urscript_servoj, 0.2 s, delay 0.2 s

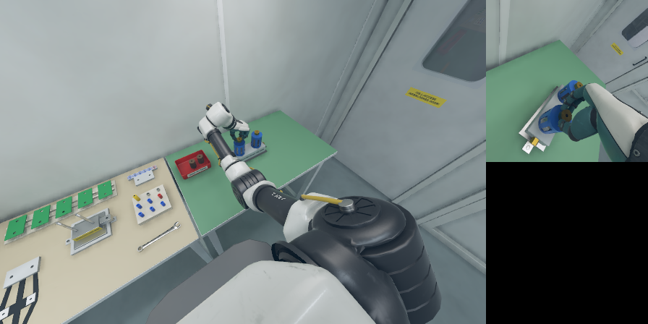R joints 42 4 62 -33 -96 75, 574 -370 150, 1 0 -100, 11 -99 0, 17, tips 16 32 123, 23 63 124, 5 65 124, -10 43 56, -22 41 51. Torso joints 453. Base. Head -34 50. Camera 57 -46 701, 53 -36 -77, -56 -83 0
servoj([0.7305, 0.0735, 1.0783, -0.5813, -1.6677, 1.3147])
rq_move(209)
set_thumb([0.016, 0.032, 0.123])
set_index([0.023, 0.063, 0.124])
set_middle([0.005, 0.065, 0.124])
set_ring([-0.010, 0.043, 0.056])
set_little([-0.022, 0.041, 0.051])
set_torso([0.453])
set_base([0.000, 0.000, 0.0000])
set_head([-0.5971, 0.8736])

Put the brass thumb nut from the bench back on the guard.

servoj([0.9811, 0.0622, 0.6068, -0.5740, -1.8165, 1.8782])
rq_move(250)
set_thumb([0.016, 0.050, 0.117])
set_index([0.022, 0.056, 0.122])
set_middle([0.005, 0.055, 0.120])
set_little([-0.021, 0.041, 0.051])
